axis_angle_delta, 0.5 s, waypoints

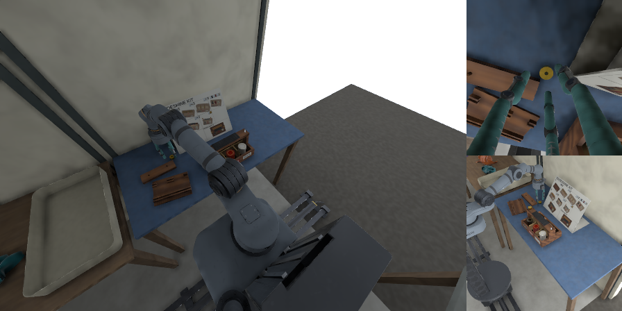R 713 96 51, 0 1 -100, 87 -48 0, 58. Base. Camera 1 125 807, 50 -36 -79, -58 -81 0

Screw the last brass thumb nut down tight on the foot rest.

position: 0.4 -0.3 -2.9
base: 0.0 0.0 0.0
